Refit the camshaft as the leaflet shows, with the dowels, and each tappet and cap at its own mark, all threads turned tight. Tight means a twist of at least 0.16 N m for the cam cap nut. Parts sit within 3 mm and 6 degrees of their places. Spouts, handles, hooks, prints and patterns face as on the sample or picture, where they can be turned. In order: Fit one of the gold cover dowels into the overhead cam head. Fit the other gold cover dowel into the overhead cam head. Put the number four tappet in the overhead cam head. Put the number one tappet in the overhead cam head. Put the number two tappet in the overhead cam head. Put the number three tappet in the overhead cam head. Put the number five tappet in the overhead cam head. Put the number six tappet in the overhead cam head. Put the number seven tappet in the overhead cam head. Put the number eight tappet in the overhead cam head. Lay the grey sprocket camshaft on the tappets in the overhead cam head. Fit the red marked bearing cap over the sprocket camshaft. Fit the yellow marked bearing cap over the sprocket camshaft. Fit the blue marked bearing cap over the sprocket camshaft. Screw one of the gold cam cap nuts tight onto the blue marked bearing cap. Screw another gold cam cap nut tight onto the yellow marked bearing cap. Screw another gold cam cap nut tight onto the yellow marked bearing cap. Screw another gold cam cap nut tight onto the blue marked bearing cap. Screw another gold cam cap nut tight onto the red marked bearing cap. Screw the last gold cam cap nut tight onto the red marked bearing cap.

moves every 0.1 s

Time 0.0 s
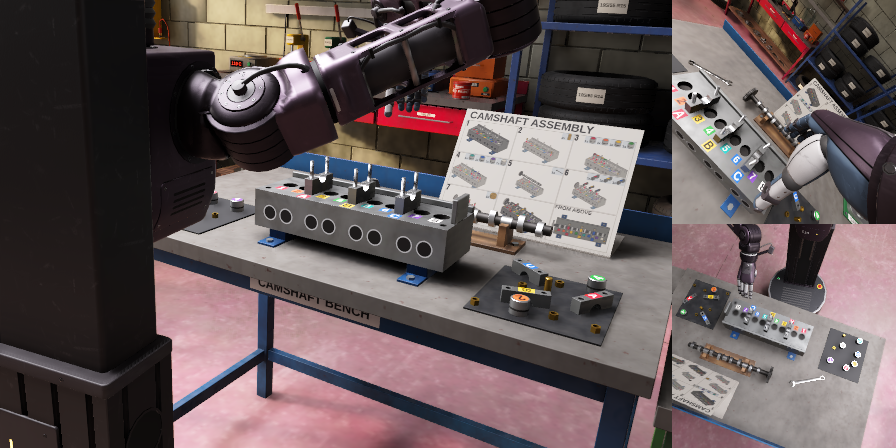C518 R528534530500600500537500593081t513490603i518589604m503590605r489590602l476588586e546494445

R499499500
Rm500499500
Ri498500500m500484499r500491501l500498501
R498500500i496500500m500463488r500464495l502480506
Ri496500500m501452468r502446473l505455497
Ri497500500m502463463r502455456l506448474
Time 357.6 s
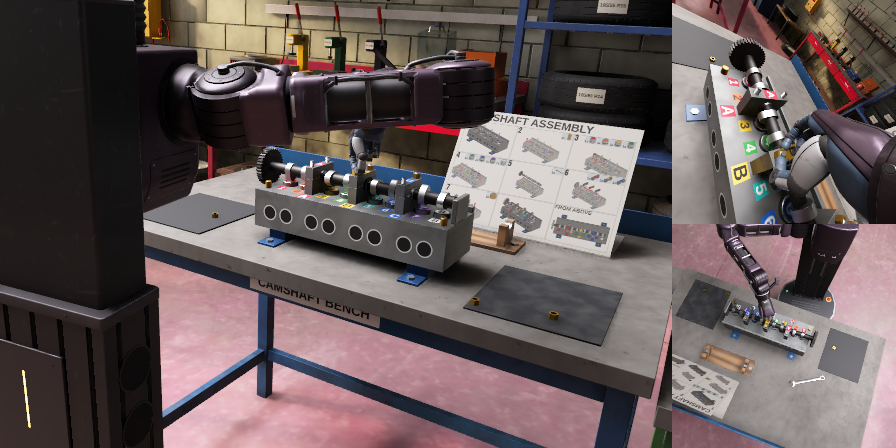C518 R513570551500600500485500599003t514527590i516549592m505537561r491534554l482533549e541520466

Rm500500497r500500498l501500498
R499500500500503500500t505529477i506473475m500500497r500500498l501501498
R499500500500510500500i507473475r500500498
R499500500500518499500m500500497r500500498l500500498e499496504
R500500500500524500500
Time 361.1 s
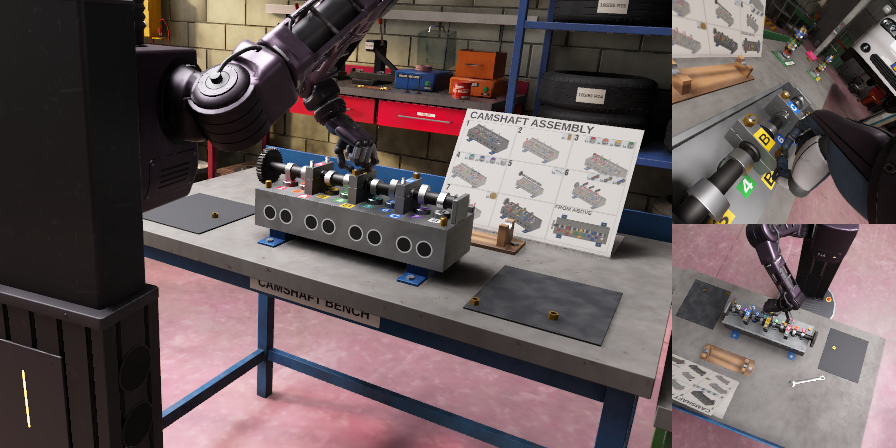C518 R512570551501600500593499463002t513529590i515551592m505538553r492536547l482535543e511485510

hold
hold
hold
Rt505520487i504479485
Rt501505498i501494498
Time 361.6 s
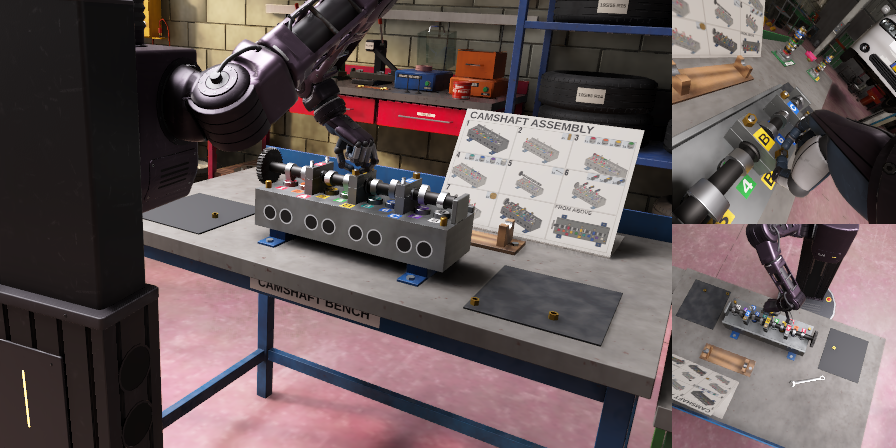C518 R512570550501600500593499463002t514529591i516551593m505538553r492536547l482535543e511485510

Rt500498500i500502500
Rt500496500i500504500
Rt500494500i499507500m500500501r500500501l500500501
Rt500495499i499505499m500499504l500499503
R498500500t500497500i499502499m500498506r500498505l500499502
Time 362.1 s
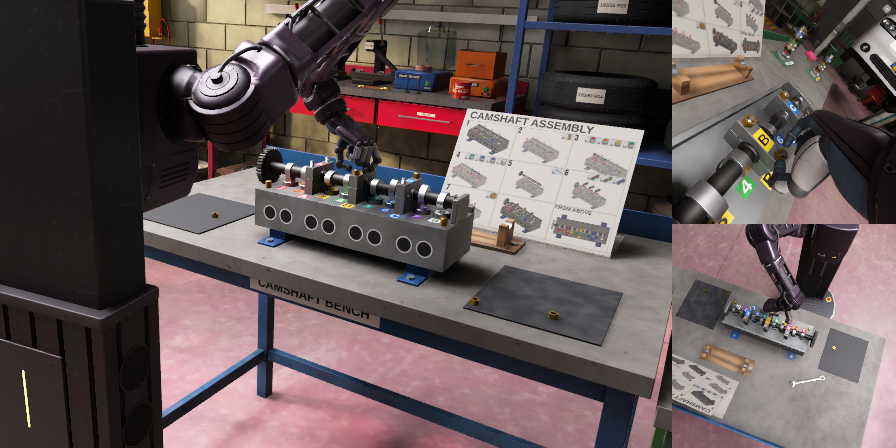C518 R513569550501600500593499463011t514523590i515557592m505537555r492536548l481535544e511485510

Rt501500500m500499506r500499503l501498504
R499500500500499500500i500499500m500500505r500497504l500499502
R499499499500495500500m500501504r500498503
R500498498500486501500r500499503l500500501
R500498498500469501500r500501503l501500503
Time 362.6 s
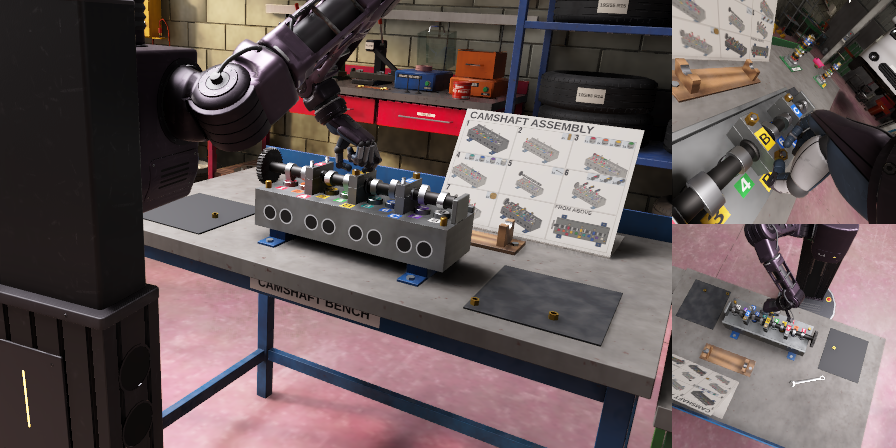C518 R513569550500600500597500475010t515523590i515556592m505537562r492533554l482533547e512485508

R500499499500455500500
R500499500500448500500e528504465
R499499500500446500500e535513458
R499500500500446500500e543527451
R498500501500445500500e547544446
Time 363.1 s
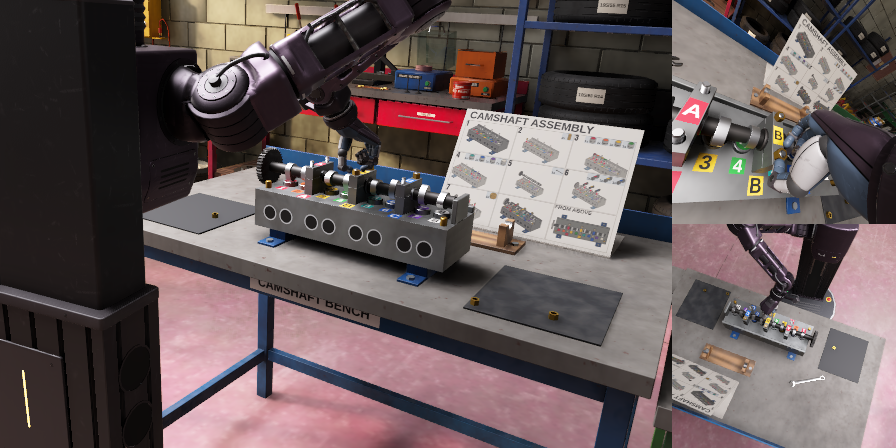C518 R513569550500600499580501560010t515523590i515556592m505537562r492534556l482533550e526489491

R499499501501446500500e543556444
R500499501501446500500e534559446
R500500500501447500500e522553455
R500500501500447500500e513542467
R500500501500448500500
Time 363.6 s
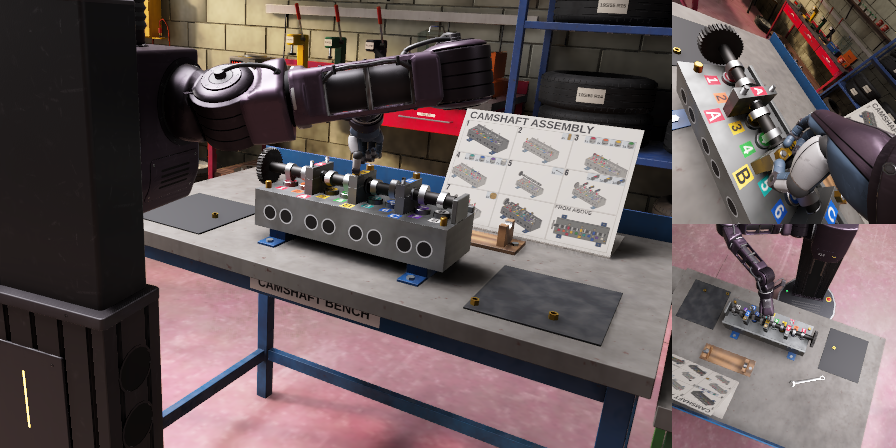C518 R513569551500600499501501600010t515523590i515556592m505537562r492534556l482533550e540514468

R500500501500451500500
R499501501501461501500
R498501502501471501500
R498501501501484500500
hold
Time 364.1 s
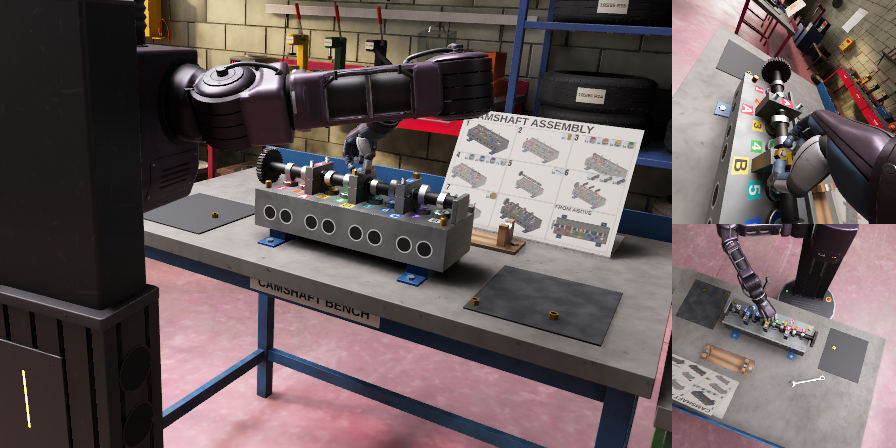C518 R513570551499600500453500588010t515523590i515556592m505537562r492534556l482533550e541517468

hold
hold
R499500499499514500500
R499500500500525500500
R499499500501521500500
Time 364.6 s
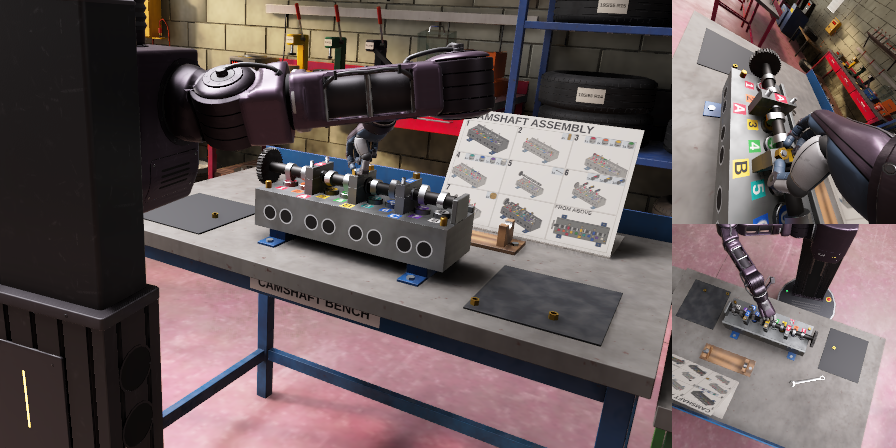C518 R513570551500600500471500596010t515523590i515556592m505537562r492534556l482533550e541517467

R499499500500509500500
hold
hold
hold
Rt500504500i500495500
hold
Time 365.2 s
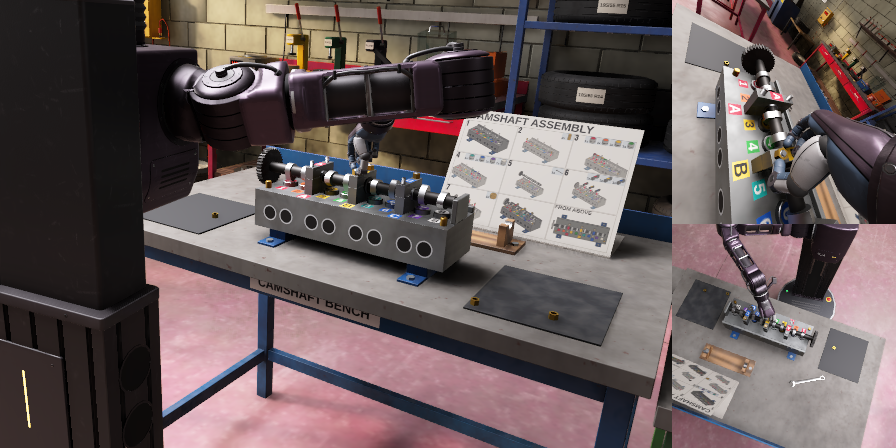C518 R513570551499600500474500597010t515524590i515556592m505537562r492534556l482533550e541517466

Rt500504500i501495500
Ri501495500
Rt500497500i500498500
Rt501509494i502489493m500500499r500500499l500500499
Rt503521486i505480484m500500497r500500497l500500498
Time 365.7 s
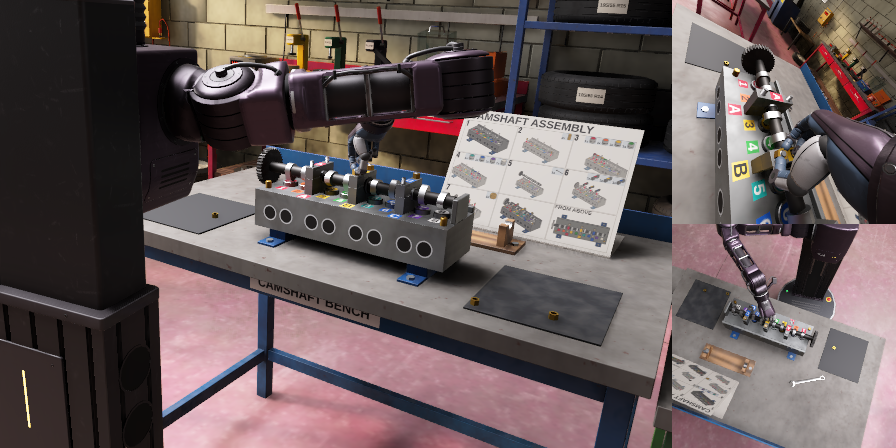C518 R513570551500600500474500597004t515526590i515550592m505537562r492534555l482533550e541517466

Rt504528479i507475476
R499499499500504500500t504527480i506475477m500500497l500500498
R499499499500510500500t504528479i507473476m500500497r500500498l501500498
R499500499500517499500t505528479r500500498
R499500500500524499500t505527478i507473475m500500497r500500498l500500498
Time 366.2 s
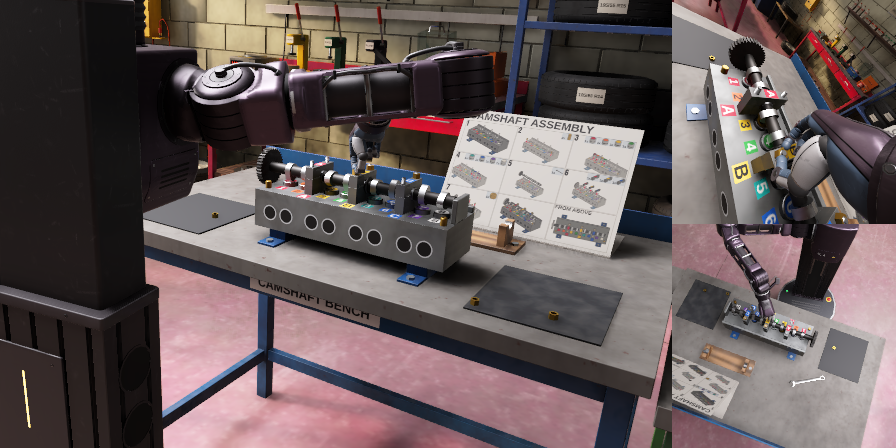C518 R513570551500600500486500599002t514529590i515550592m505537557r492534552l483533546e541517466

R499500500500527500500e499494505
R499500500500529500500i507472474m500500498r500500498l500500498
R499500500500529500500m500500498r500500498
R499500500500529500500
R499500500501529500500
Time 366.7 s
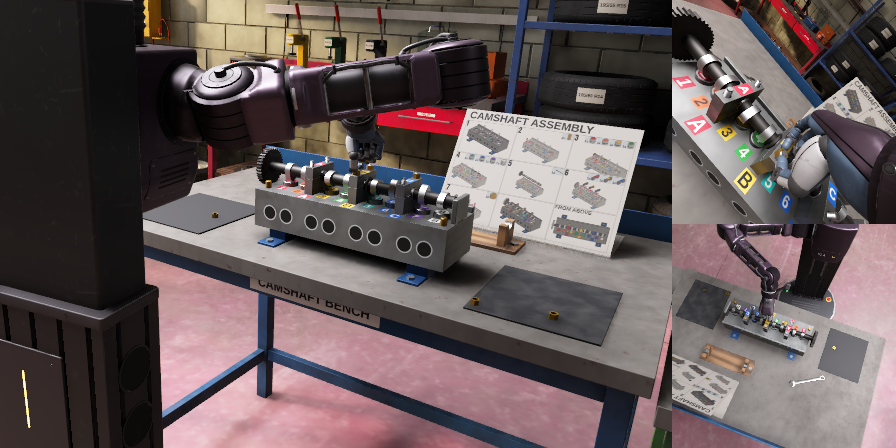C518 R513570551500600500538500593002t513529590i516550592m505537554r492534549l482533544e540514471

R500500500500529500500m500501498r499501499l500501499
R500500499500529500500e494489523
R500500499500529500500e491483525
R500500499500529500500e488476526
R499500499500530501500r500501499l500501499e484472528
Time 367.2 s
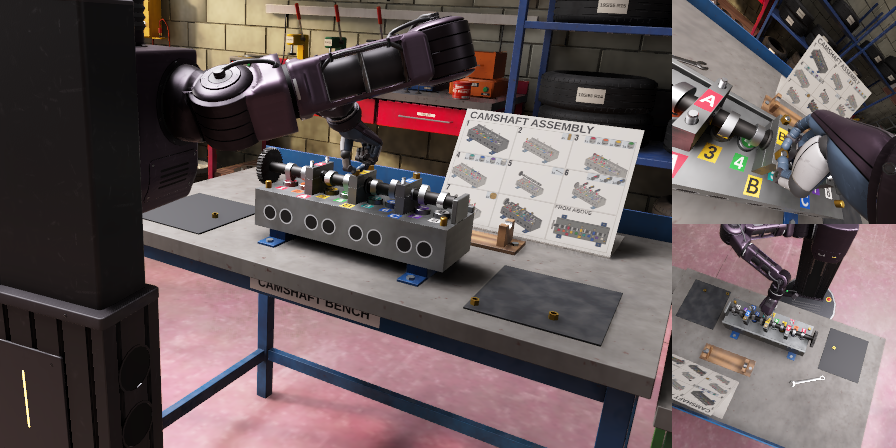C518 R513570551500600500574500568003t512529590i516550592m505538552r491535548l482534543e537507483

R499500499500530501500e479468529
R499500500500495500500e503505495
R500500499
hold
hold
